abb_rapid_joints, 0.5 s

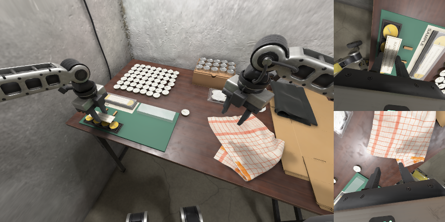R joints 63 61 -63 119 -99 99 -67, 378 -252 889, 0 0 -100, -85 -52 0, 50. L joints 83 41 -100 84 86 -75 108, 500 228 800, 0 0 -100, 90 -43 0, 33. Torso joints 365. Base. Head -6 49. Camera 118 -8 1235, 66 -7 -75, -10 -100 0
T_ROB_R: MoveAbsJ [63.4,60.7,-62.8,119.2,-99.1,99.2,-66.9], vmax, fine, tool0;
T_ROB_R: g_MoveTo 50.4;
T_ROB_L: MoveAbsJ [82.7,41.4,-99.8,83.6,85.9,-74.7,107.7], vmax, fine, tool0;
T_ROB_L: g_MoveTo 32.8;
Set_torso [365.1];
Set_base [0.0,0.0,0.0];
Set_head [-5.7,48.8];

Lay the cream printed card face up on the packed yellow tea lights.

T_ROB_L: MoveAbsJ [82.0,42.9,-100.0,85.9,85.1,-74.2,108.6], vmax, fine, tool0;
T_ROB_L: g_MoveTo 23.3;
Set_base [-0.2,0.0,0.0];
